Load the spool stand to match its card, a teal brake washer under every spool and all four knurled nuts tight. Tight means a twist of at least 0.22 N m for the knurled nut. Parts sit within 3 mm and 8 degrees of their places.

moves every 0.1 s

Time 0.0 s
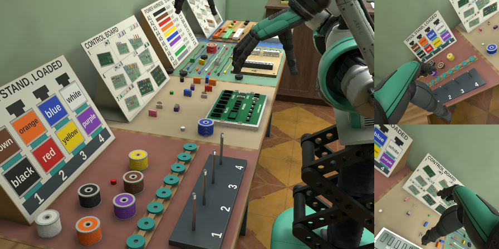C529 R506571570500600500403499523096t515488623i521606624m504606625r487607622l472604602e578558626 L542577454499600499597500477096t515512623i521394624m504394625r487393622l472396602e606594416

hold
hold
Li501500500r500511501l500502501
Li502500500m501500500r500542494l502524507
Li502500500m502500500r502563467l506554496
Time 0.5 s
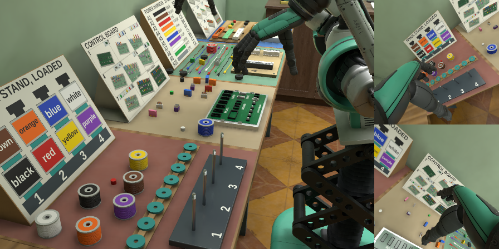C529 R506571570499600500403499523096t515488623i521606624m504606625r487607622l472604602e578558626 L542577454500600499597500477096t515512623i523395624m505394625r487425619l473412608e606594416

Lr503549448l507560468
Ll505537455
Ll501510466
Ll500500486
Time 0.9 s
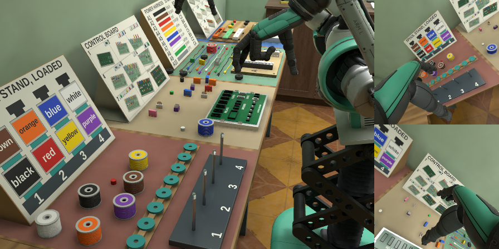C529 R506571570499600500403499523096t515488623i521606624m504606625r487607622l472604602e578558626 L542577454499600499597500477096t515512623i523394624m506394625r490460571l479462564e606594416

Lr500500498l500498495
Lr500499496l500499497
Ri501500500r500489501l500498501
Ri502500500m501500500r500458494l502476507 Lr500500498
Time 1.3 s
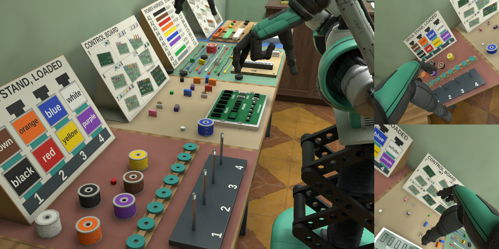C529 R506571570499600500403499523096t515488623i522605624m504606625r487598622l472602604e578558626 L542577454500600499597500477096t515512623i523394624m506394625r490459567l478461560e606594416

Ri502500500m502500500r502437467l506446496
Rm502500500r503451448l507440468
Rr502479458l505463455
Rl501490466
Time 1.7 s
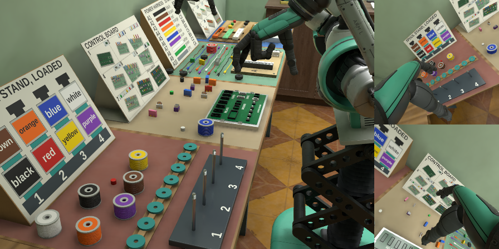C529 R506571570499600500403499523096t515488623i523606624m506606625r490540572l479537569e578558626 L542577454500600499597500477096t515512623i523394624m506394625r490460567l478461560e606594416

hold
Rr500500498l500502495
R502503507r500500498l500501497
R505508518r500500498l501500498
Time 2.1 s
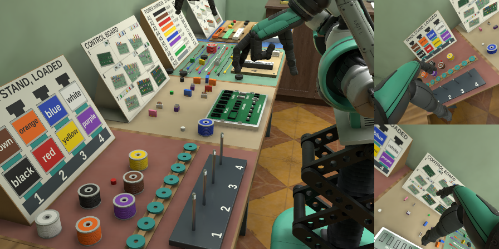C529 R507572572499600501403499523096t515488623i523606624m506606625r490540569l478539561e579558627 L542577454500600499597500477096t515512623i523394624m506394625r490460567l478461560e606594416

R507513531r500500498
R509517540r500500498
R511519545
R511520547r500501499
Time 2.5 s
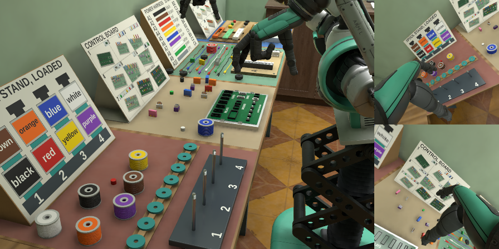C529 R511579589499600500403499523096t515488623i523606624m506606625r490539567l479539560e585565642 L542577454500600499597500477096t515512623i523394624m506394625r490460567l478461560e606595416

R511520547
R512521547
R512521547
R511520547
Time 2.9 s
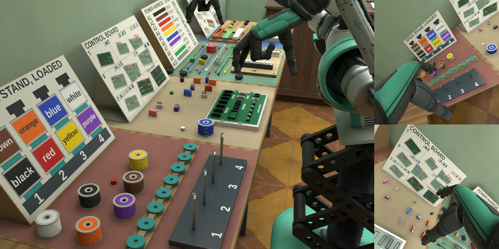C529 R516588610499600500403499523096t515488623i523606624m506606625r490540567l479539560e597573656 L542577454500600499597500477096t515512623i523394624m506394625r490460567l478461560e606595416

R511520547
R511520547500500499500
R511521546
R511521546
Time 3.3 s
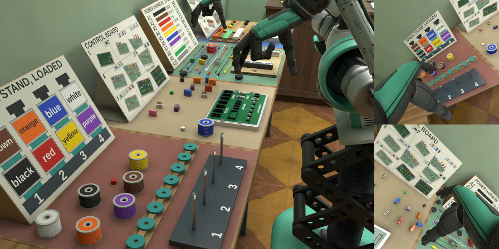C529 R520597630500600500403500523096t515488623i523606624m506606625r490540567l479539560e610582665 L542577454500600499597500477096t515512623i523394624m506394625r490460567l478461560e606595416

R511519544
R510516539
R507512526500501500500
R503505511
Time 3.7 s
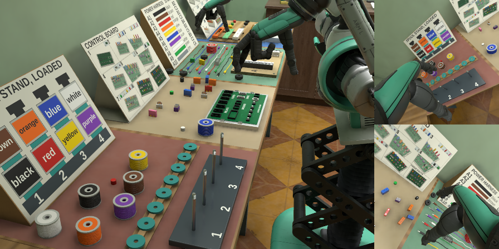C529 R524604644500600500403500523096t515488623i523606624m506606625r490540567l479539560e621587669 L542577454500600499597500477096t515512623i523394624m506394625r490460567l478461560e606595416

hold
hold
hold
hold
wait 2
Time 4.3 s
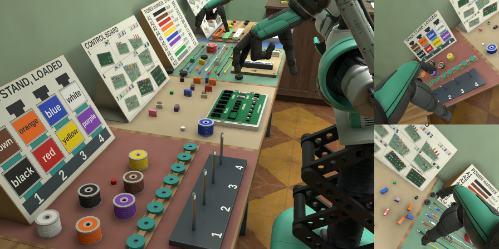C529 R524604644500600500403500523096t515488623i523606624m506606625r490540567l479539560e621587669 L542577454500600499597500477096t515512623i523394624m506394625r490460567l478461560e606594416

L499500500501500500500
L498501500502499500500
L497501500502499500500
L496502501503499501500e498504500
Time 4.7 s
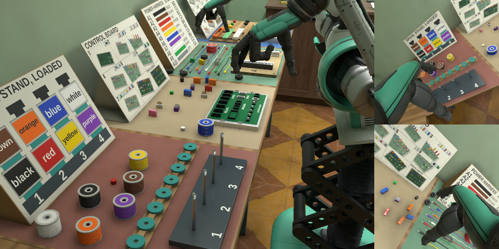C529 R524603644500600500403500523096t515488623i523606624m506606625r490540567l479539560e621587669 L541577454500600501597501478096t515512623i523394624m506394625r490460567l478461560e606595416

L495503501504499501500e499506500
Re501497500 L494503501505499501500e499506500
L493504501505498500500e497506500
L492504502506498501500e498507500
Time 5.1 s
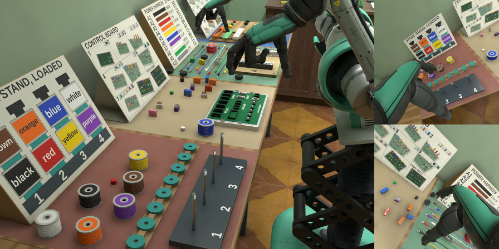C529 R524603644500600500403500523096t515488623i523606624m506606625r490540567l479539560e622586669 L539579455499600508598503480096t515512623i523394624m506394625r490460567l478461560e605597416

L490505503507498501500e498508499
L489506504508498501500e497508500
Re499502499 L488506504508498500500e497510501
L488507505509498500500e496512502
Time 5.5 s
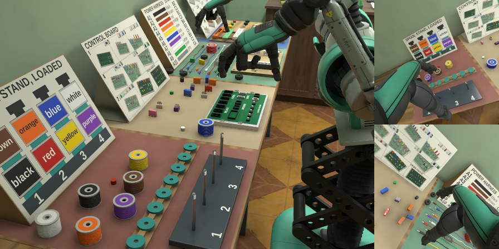C529 R524604644500600500403500523096t515488623i523606624m506606625r490540567l479539560e621587669 L534581457498598519598506483096t515512623i523394624m506394625r490460567l478461560e604601416

L487506506510499501500e496511502
L486507508510499501500e495512502
L484507510510498501500e494513502
L483507512511499500500e490512503
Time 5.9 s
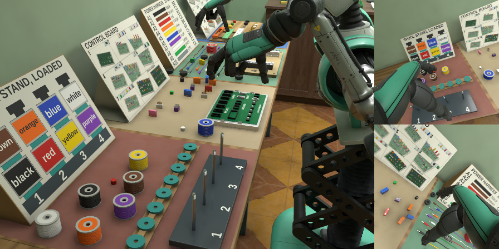C529 R524603644500600500403500523096t515488623i523606624m506606625r490540567l479539560e622586669 L528584461496594533599509486096t515512623i523394624m506394625r490460567l478461560e602606417

L482506514512499500500e491512503
L482506516512500500500e489512504
L482505518511500500500e488513504
L482504520512500500500e487512505
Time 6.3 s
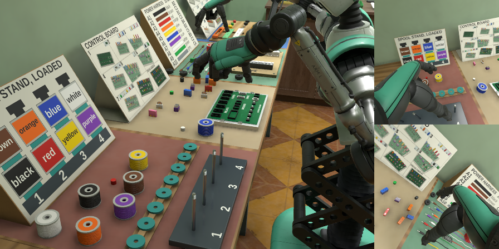C529 R524603644500600500403500523096t515488623i523606624m506606625r490540567l479539560e622586669 L520586469497587549599511488096t515512623i523394624m506394625r490460567l478461560e597611419

L482504523512501500500e485513506
L482504525511501500500e485511506
L482507524510501498500e483511507
L483511523508501496500e482513509
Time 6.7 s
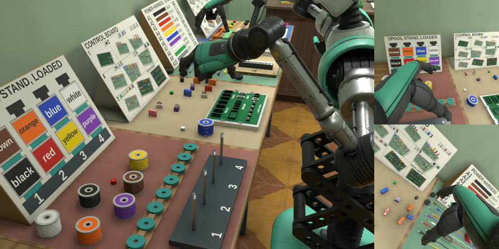C529 R524604644500600500403500523096t515488623i523606624m506606625r490540567l479539560e621586669 L512588480499578562599511488096t515512623i523394624m506394625r490460567l478461560e590615421

L484514524506502496500e480513511
L485514527504502496500e479512512
L486513530504503496500e477510513
L487511534503504496500e476507513
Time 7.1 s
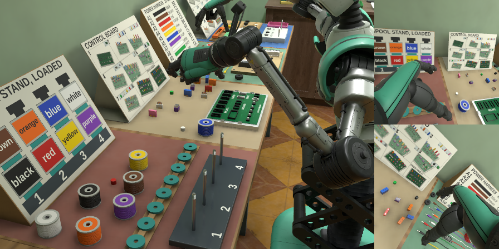C529 R524604644500600500403500523096t515488623i523606624m506606625r490540567l479539560e622586669 L506593491507573568599505484096t515512623i523394624m506394625r490460567l478461560e581619426

L489510537501504496500e475504514
L491510538499504496500e474501515
L492509538497505497500e474499516
L494509539495505498500e474496517
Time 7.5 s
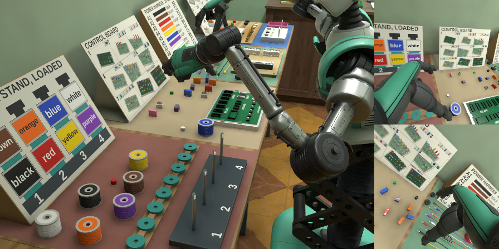C529 R524604644500600500403500523096t515488623i523606624m506606625r490540567l479539560e621586669 L502598508516574566597499477096t515512623i523394624m506394625r490460567l478461560e569620433

L495508539494504499500e475493516
L497508538492504499500e476490516
L498508536491504500500e477487516
L499506534491504501500e479484515
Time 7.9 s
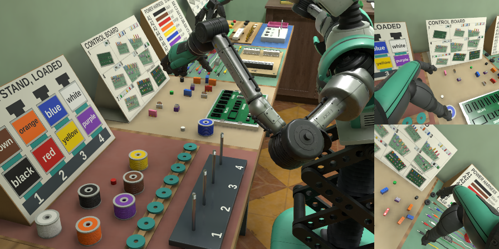C529 R524603644500600500403500523096t515488623i523606624m506606625r490540567l479539560e622586669 L500601524521581555595495471096t515512623i523394624m506394625r490460567l478461560e558615440

L500506531490503502500e481482514
L500506528489502503500e483480514
L500505525489501503500e485479513
L500505521489501504500e486479513
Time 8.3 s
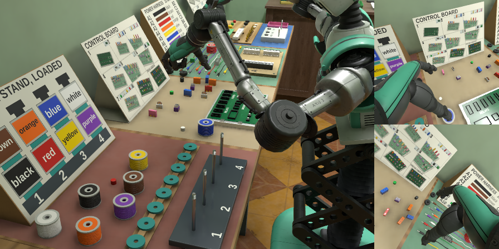C529 R524603644500600500403500523096t515488623i523606624m506606625r490540567l479539560e622586669 L500604536520589541595493468096t515512623i523394624m506394625r490460567l478461560e551607446

L499505517488500504500e488478512
L498504515488500505500e490477511
L497503511489499506500e492478510
L497503508490499505500e494480509
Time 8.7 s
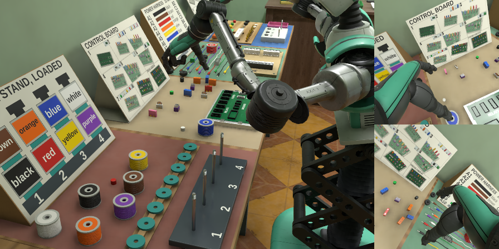C529 R524604644500600500403500523096t515488623i523606624m506606625r490540567l479539560e621586669 L499607542514596524595494470096t515512623i523394624m506394625r490460567l478461560e546598451

L496502505490498505500e495480508
L496501504491498505500e497481506
L496501502491498505500e498483505
L495499500492498505500e499483505
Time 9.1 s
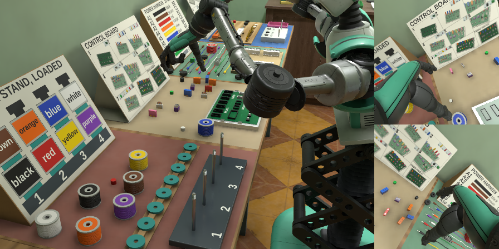C529 R524603644500600500403500523096t515488623i523606624m506606625r490540567l479539560e622586669 L497607543506599511596497473096t515512623i523394624m506394625r490460567l478461560e545589455

L495500499493498504500e499486505
L496500499494498504500e500488503
L497500498495498503500e500490503
L497499498496499503500
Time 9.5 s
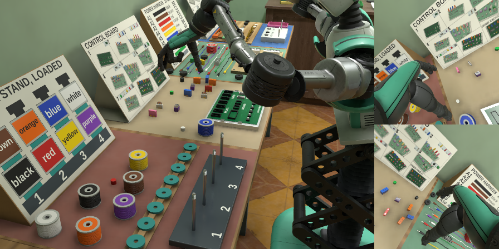C529 R524604644500600500403500523096t515488623i523606624m506606625r490540567l479539560e622586669 L495608542500600502597500476096t515512623i523394624m506394625r490460567l478461560e544584456

hold
L499499499499500501500
Le501495500
hold
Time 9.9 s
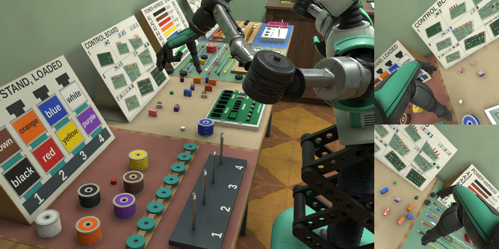C529 R524604644500600500403500523096t515488623i523606624m506606625r490540567l479539560e622586669 L494607541498600499597501476096t515512623i523394624m506394625r490460567l478461560e544583457

hold
hold
hold
B498506499
B495515498
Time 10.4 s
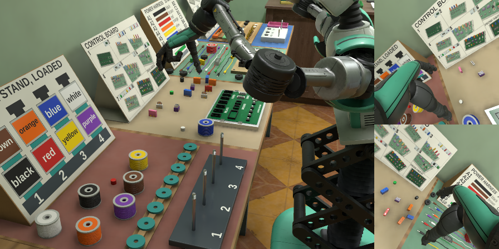C529 R524604644500600500403500523096t515488623i523606624m506606625r490540567l479539560e622586668 L494607541498600499597501476096t515512623i523394624m506394625r490460567l478461560e545582456

B492525496
B490534495
B487542493
B485547492
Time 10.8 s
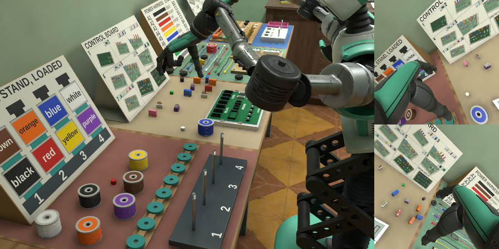C529 R526604630500600500403500525096t515488623i523606624m506606625r490540567l479539560e625586653 L495607528498600499597501475096t515512623i523394624m506394625r490460567l478461560e544582443

B484550492
B484552492
B484553491
B484551492
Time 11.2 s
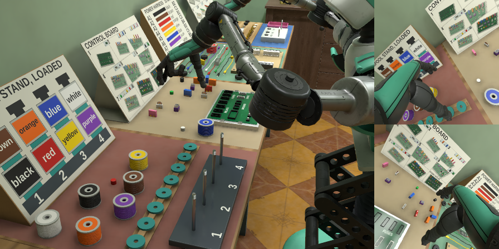C529 R530603610500600500404500527096t515488623i523606624m506606625r490540567l479539560e629586631 L496607509498600500596502472096t515512623i523394624m506394625r490460567l478461560e543582422

B486546493
B488540494
R500501503 B490532495
B492523496
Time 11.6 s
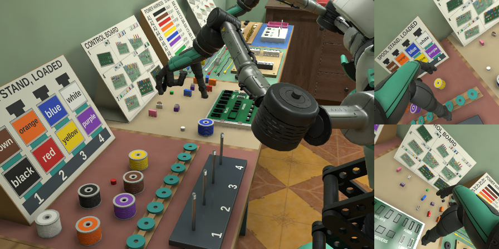C529 R533603593500600500404500529096t515488623i523606624m506606625r490540567l479539560e632586613 L497607493498600500596502471096t515512623i523394624m506394625r490460567l478461560e542582406

B496513498
hold
hold
hold
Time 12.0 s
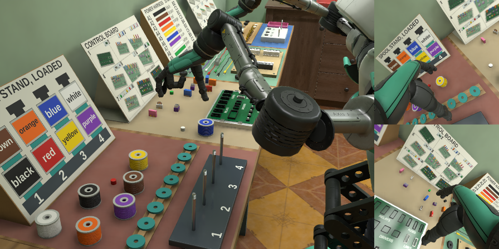C529 R533604591500600500404500529096t515488623i523606624m506606625r490540567l479539560e632586609 L497607490498600500595502470096t515512623i523394624m506394625r490460567l478461560e542582403

hold
hold
hold
hold
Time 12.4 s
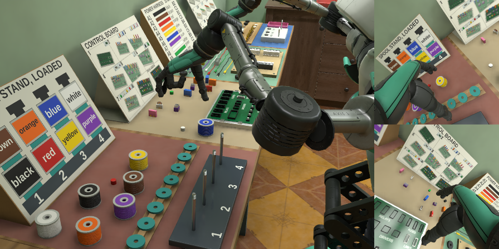C529 R533603590500600500404500529096t515488623i523606624m506606625r490540567l479539560e632586609 L497607490498600500595502470096t515512623i523394624m506394625r490460567l478461560e542582403

L500500501
hold
hold
L501510499t500495501i500508501m500505500
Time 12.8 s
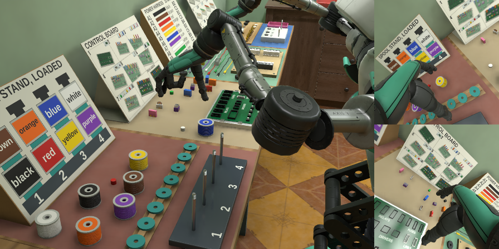C529 R533604591500600500404500529096t515488623i523606624m506606625r490540567l479539560e632586609 L497607490498600500595502470096t515512623i523394624m506394625r490460567l478461560e542582403

L501523500t500490501i500514501m500511500
L501534500t500489501i501514500m500512500
L501541499499500500500t500487500i501511500m500512500
L501545499t500488500i500505500m500511500
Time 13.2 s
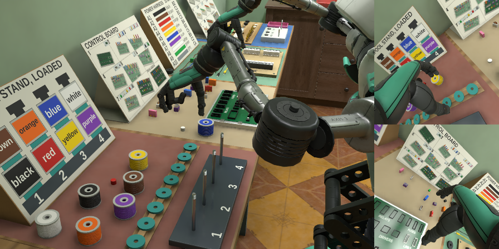C529 R533604591500600500404500529096t515488623i523606624m506606625r490540567l479539560e632586609 L497621490498600499595501470075t515499624i524411625m506407625r490460567l478461560e542588401

L501545499t500495500i500504500m500505500e501514496
L502541499500499501500t500498500i500501500m501500500e501512497
L502534499t500494500i500504500m500502500r500500499l501500499e501511497
L501521500500500500500t500498500i500501500l501500500
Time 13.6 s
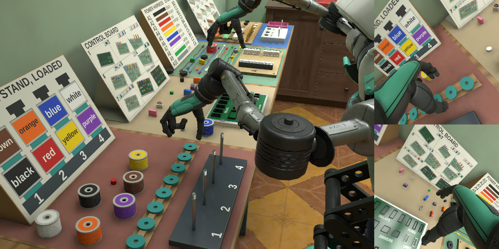C529 R533604591500600500404500529096t515488623i523606624m506606625r490540567l479539560e632586609 L497638490498600499596502471063t515492624i524415625m506412625r490460566l479461560e542594400

Lt500496500i500503500m500503500
Lt500501500i500499500
hold
hold
hold
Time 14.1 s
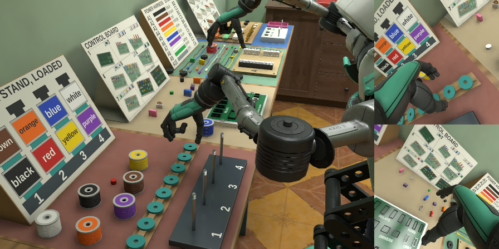C529 R533604591500600500404500529096t515488623i523606624m506606625r490540567l479539560e632586609 L497640490498600498596502471060t515490624i524415625m506415625r490460566l479461560e542594400

L500510500t500495500i500505500m500505500
L500521500
L500528500t500495500i500505500m500505500
L500528500t500496500i500505500m500505500
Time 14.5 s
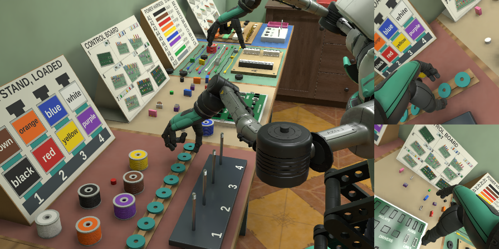C529 R533604591500600500404500529096t515488623i523606624m506606625r490540567l479539560e632586609 L497649490498600498596501470049t515485624i524421625m506421625r490460566l479461560e542597400

L501522500t500496500i500505500m500505500
L501513499t500496500i500505500m500505500
L500506499t500496500i500505500m500505500
Lt500496500i500505500m500505500
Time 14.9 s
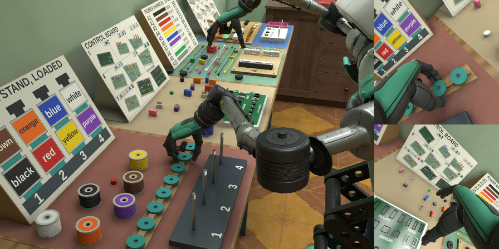C529 R533604591500600500404500529096t515488623i523606624m506606625r490540567l479539560e632586609 L497654490498600499596502471038t515481624i524428625m506427625r490460566l479461560e542600400

L500500500t500496500i500505500m500505500
Lt499496500i500505500m500505500
Lt500499500i500501500m500501500
L501498500t500493499i499502499m500502499r500500499l500500499
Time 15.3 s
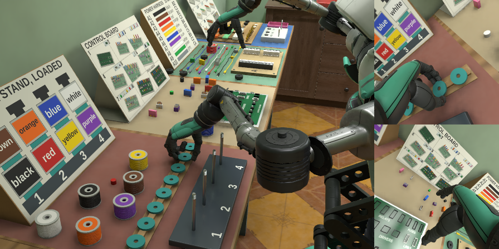C529 R533604591500600500404500529096t515488623i523606624m506606625r490540567l479539560e632586609 L497654490498600499596502471035t515480625i524430626m506430626r490460566l479461560e542600400

L500487500t501488498i499504499m500504498r500500497l500500497
L501473500t501486497i499506499m500506498e500487498
L506461498r500500497l501500497e501482496
L512455495t501487497i499508498m500507498r500500497e503482494
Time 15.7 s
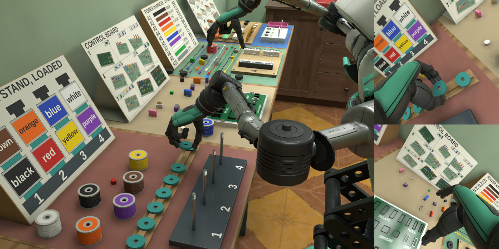C529 R533604591500600500404500529096t515488623i523606624m506606625r490540567l479539560e632586609 L499642490498600499596502471033t515478624i524430626m506430625r490460562l479461556e543596399

L518452492r500500497l501499498e505482492
L524454490r500500497l500500498
L532463487
L538472485t501486497r500499497l500500498
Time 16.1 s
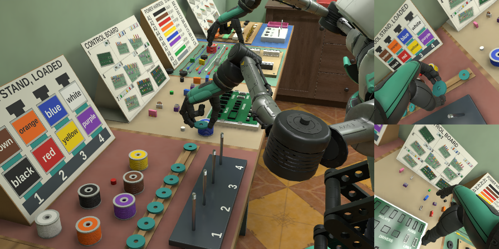C529 R533604591500600500404500529096t515488623i523606624m506606625r490540567l479539560e632586609 L511625485497600499596502471033t515478624i523431625m506431625r491460559l479461554e546589394

L539484484
L536493485
L522498491r499499499l500499499
L508500497
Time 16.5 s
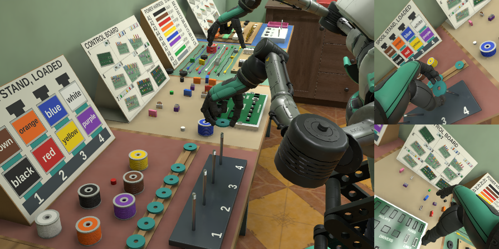C529 R533603591500600500404500529096t515488623i523606624m506606625r490540567l479539560e632586609 L522622480497600499596502471033t515478624i523431625m506431625r490459557l479460552e550588388

hold
Lr500499499l500499499
L500501500
L500508500e501499498
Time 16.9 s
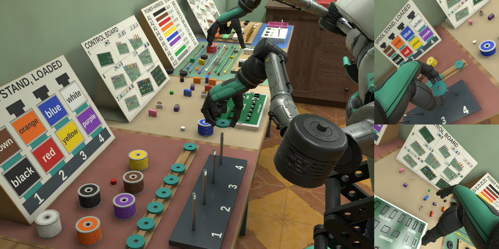C529 R533604591500600500404500529096t515488623i523606624m506606625r490540567l479539560e632586609 L522622480498600499596502471033t515478624i523431625m506431625r490458556l478459551e550588388

L500516500
L500515500
L500510500
L500505500
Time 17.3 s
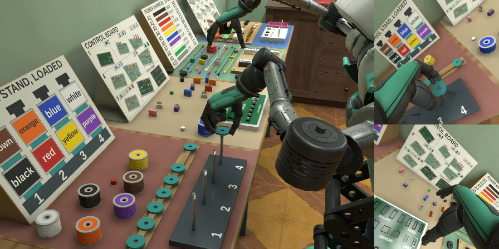C529 R533604591500600500404500529096t515488623i523606624m506606625r490540567l479539560e632586609 L522628480498600498596502471033t515478624i523431625m506431625r490458556l478459551e550589387

L500504500
L500503500
L500503500
hold
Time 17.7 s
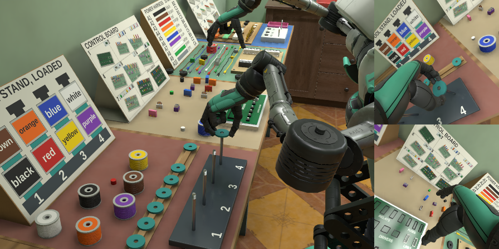C529 R533604591500600500404500529096t515488623i523606624m506606625r490540567l479539560e632586609 L522630480498600499596502471033t515478624i523431625m506431625r490458556l478459551e550590387

hold
hold
L501505500
L500511500
L500523500
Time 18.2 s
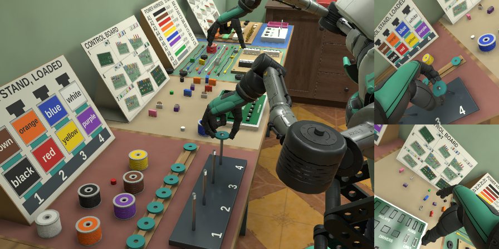C529 R533604591500600500404500529096t515488623i523606624m506606625r490540567l479539560e632586609 L522632480498600499596502471033t515478624i523431625m506431625r490458556l478459551e550591387

L500533500
L500539500
L500540499e501513499
L501529499
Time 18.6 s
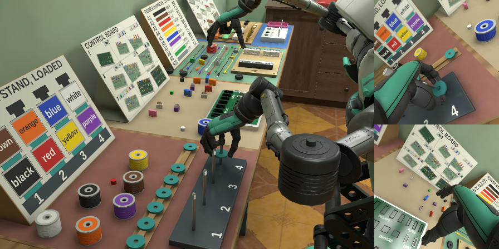C529 R533604591500600500404500529096t515488623i523606624m506606625r490540567l479539560e632586609 L522648480498600498596501470033t515479624i523431625m506431625r490458556l478459551e550597387

L501515500
L501506500
hold
hold
L500500500500501500500t501493499i500503499m500503499
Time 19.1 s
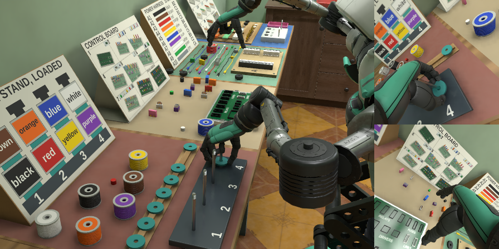C529 R533604591500600500404500529096t515488623i523606624m506606625r490540567l479539560e632586609 L522652480498600499596502471033t515478624i523431625m506431625r490458556l478459551e550598387

Lt500499500i500501500m500501500
Lt500501500i500499500m500499500
L500499499500499500500t500501500i500498500m500498500
L500498500t500502500i500498500m500498500
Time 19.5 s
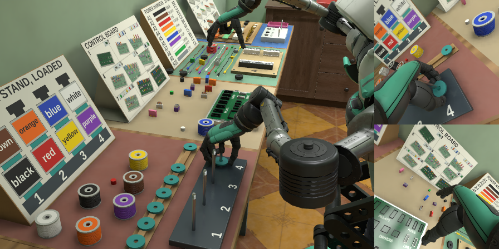C529 R533604591500600500404500529096t515488623i523606624m506606625r490540567l479539560e632586609 L522651480498600498595502470036t515480624i524429625m506429625r490458556l478459551e550598387

L500495500t500503500i500497500m500497500
L500484500t500508500i500492500m500491500r500500503l500500502
L500470500t500510500i500488500m500487500r500501504l500501503
L500457500m500490500r500503505l501503504
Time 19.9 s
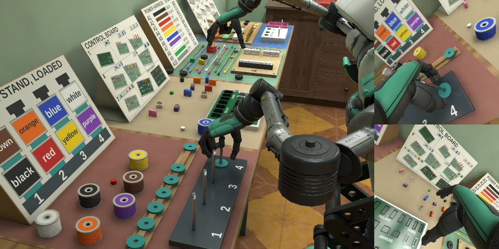C529 R533604591500600500404500529096t515488623i523606624m506606625r490540567l479539560e632586609 L522645480498600499596502471052t515488625i524421625m506420626r490458559l478459553e550596387

L498450500t500504500r500501506l501502505e499480502
L490451499i500498500l500500503e499480503
L478458497r500499503l500500503e500485501
L462476495r500500502e499493503
